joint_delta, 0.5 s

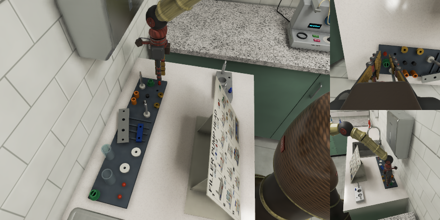R joints 15 53 20 60 1 47 151, 749 -188 81, 0 1 -100, -24 97 1, 26. Torso joints 431. Base. Camera 480 479 779, 21 -56 -81, -94 -33 -1

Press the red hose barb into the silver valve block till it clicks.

R499516497487500499501500
